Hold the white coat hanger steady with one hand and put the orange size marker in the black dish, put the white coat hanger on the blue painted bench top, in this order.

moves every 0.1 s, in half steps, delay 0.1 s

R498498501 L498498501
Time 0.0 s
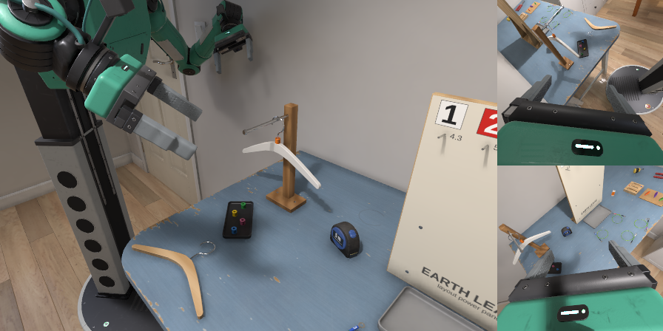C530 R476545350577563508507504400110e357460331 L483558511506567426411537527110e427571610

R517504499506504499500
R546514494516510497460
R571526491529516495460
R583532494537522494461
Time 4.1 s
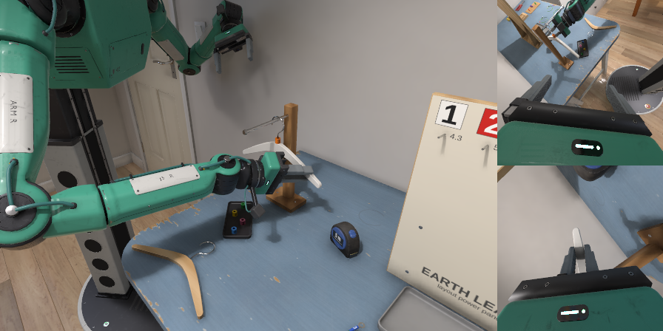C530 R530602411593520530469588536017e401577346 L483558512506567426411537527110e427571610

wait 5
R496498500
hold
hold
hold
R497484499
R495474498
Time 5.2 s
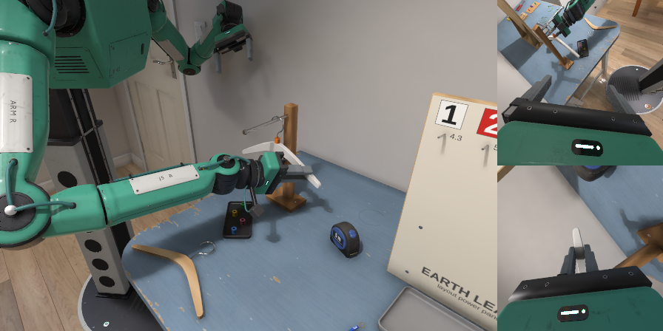C530 R530601411593520530469588536017e401577346 L483558512506567426411537527110e427571610

R482478484
R466490470
R451496457
R441496450
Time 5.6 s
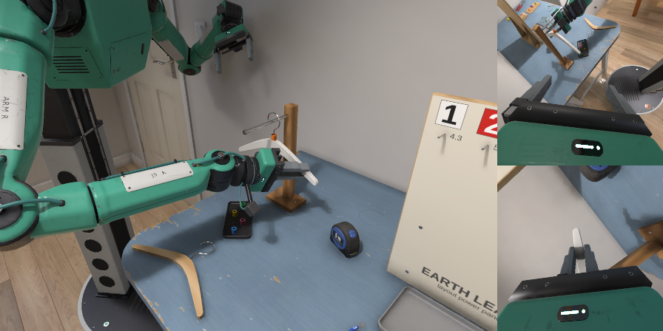C530 R525598407593520530469588535017e394572341 L483558512506567426411537527110e427571610

R434498441
R427498435
R424498434 L498500501
R429498439 L499502498499502498500
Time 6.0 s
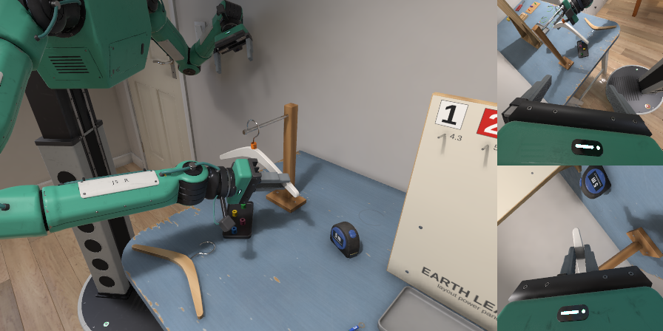C530 R510598394593521530469588535017e375567337 L483558511506567426411537527110e427571610

R447492459502498499500 L505512491501506493500
R464488480502494499500 L511520481500508487500
R472486487504490498500 L515528471500512480500
R467484487504488498500 L515534462500518478460
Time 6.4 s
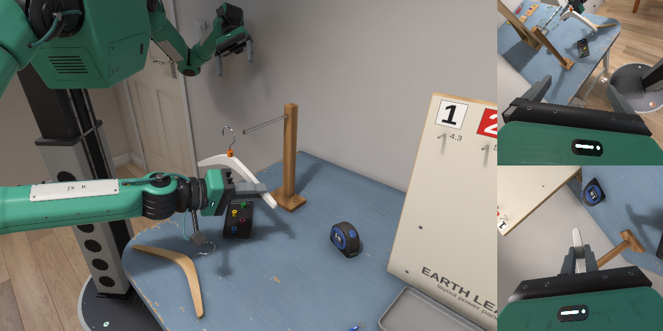C530 R500596387592520533468588535017e363564337 L484561509507567426415543531110e427574607

R461482488504486498500 L514540451500522471460
R459480488505482497500e460492510 L512542441500524467460
R462484489507478497500e465500514 L510544427502526462468
R464488490507478497500e474500510 L506542415502528457500
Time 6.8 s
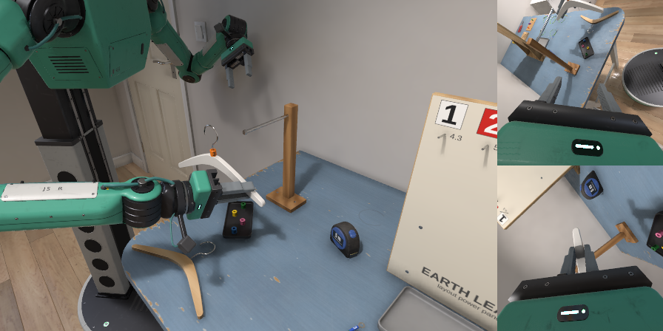C530 R492593384588518545465588534017e355561339 L488570497508565425433559544053e430581598

R471492494507478497500 L499538405501530455500
R476496500505476496500 L493534401501530455500
R482500504505476497500 L485528399503530454500
R487504506505476497500 L481522399504528456500
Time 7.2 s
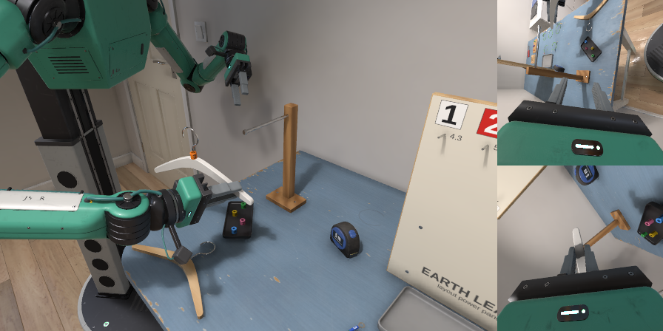C530 R487592383580514558462587531017e353561339 L488578479511563423462574555050e434586588

R493508508505476497500 L479518399504528456500
R496510511505478497500 L476516398504528456500
R499512512505478497500 L472512398503528459500
R502514514505478497500 L468510400503526459500
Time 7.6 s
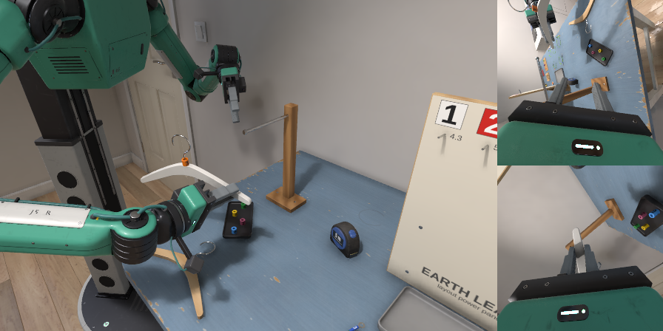C530 R485594384569510571459587528017e357563339 L484583456515561422500578562050e439591574

R505516515505478497500 L466508401504526456500
R508518516505478497500 L465504399505526455500
R508520516506476499500 L465504399505528455500
R509520518506476499500 L464502400505528455500
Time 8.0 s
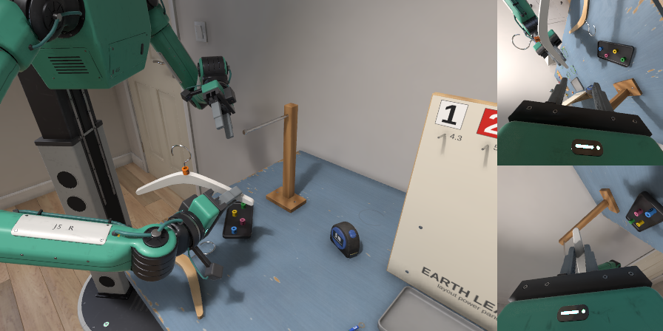C530 R487598387555504584456586525017e369569339 L477585431519558421541568560050e446594553

R510522517505476497500 L462502401506528453500
R509522518505474497500 L461502403507528450500
R509522518505472497500 L464504406509528449500
R506522517505474497500 L467504412509530449500
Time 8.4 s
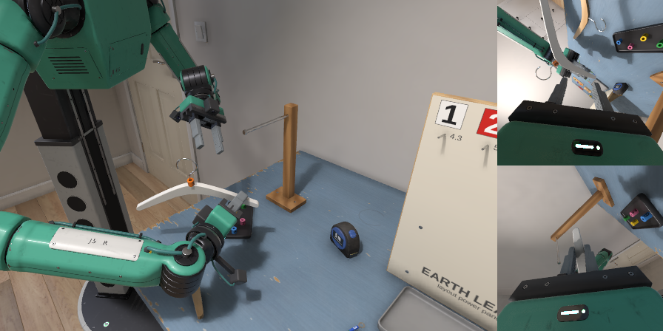C530 R489603390540500591453586521017e378573341 L470587412521556420570548552050e451593541

R504518514505474497500 L472506422509530449500e543468437
R499516512505474497500 L476506436509528449500e541466447
R495512509505478497500 L483508450509524454500e535470457
R493508508504482498500 L487508464509520463500e529474468
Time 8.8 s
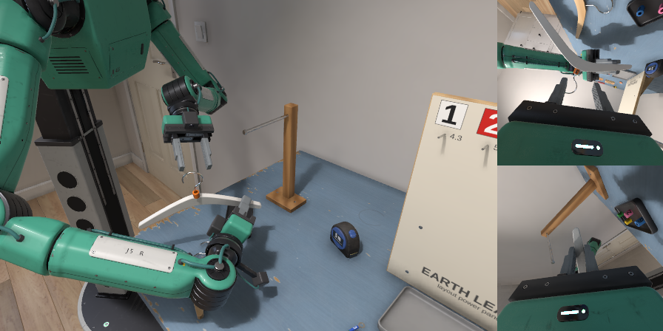C530 R490608392519494598452586515017e393578346 L464588393525553419593508534050e460586525

R495502504502488499500 L492504484505512478500e518484482
L496500495e508494494
hold
hold
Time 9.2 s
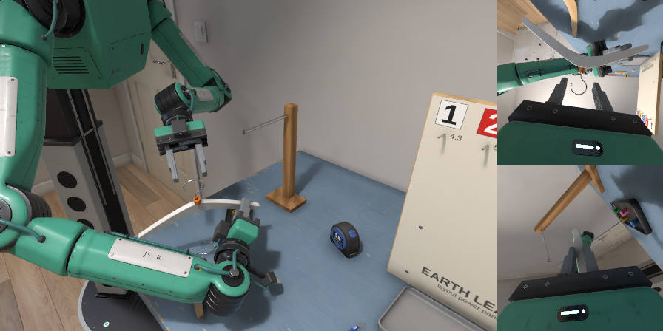C530 R489609393512492599451586513017e396578346 L463590389526552419596494528050e462584523

hold
hold
L499496503
L498496505
R498496505
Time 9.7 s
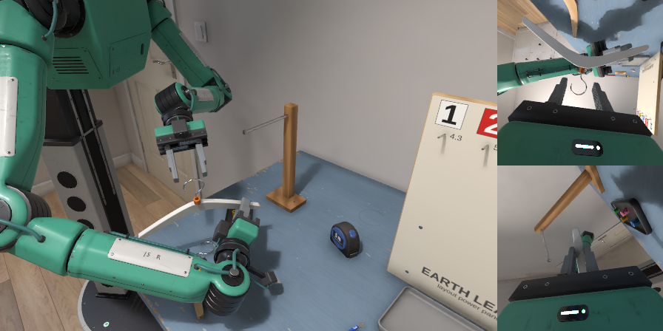C530 R489609393513492599451586513017e396578346 L463589389526552419596495528050e462584523

hold
R499498503
hold
L502506495500500500478
